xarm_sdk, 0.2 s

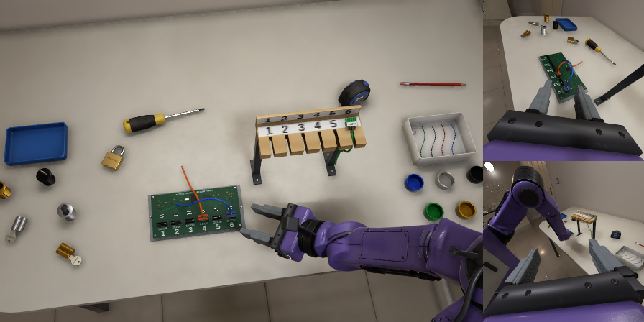R 425 13 433, -12 94 -31, 99 11 -4, 94. L 337 534 106, -10 86 -51, 99 11 0, 45. Camera 107 440 989, 35 19 -92, 52 -86 2
right.set_servo_cartesian([425.4, 12.6, 432.9, -172.9, -72.0, 89.5])
right.set_gripper_position(850)
left.set_servo_cartesian([337.5, 534.3, 105.7, -179.5, -59.6, 96.2])
left.set_gripper_position(406)

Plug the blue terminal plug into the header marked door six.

finish()
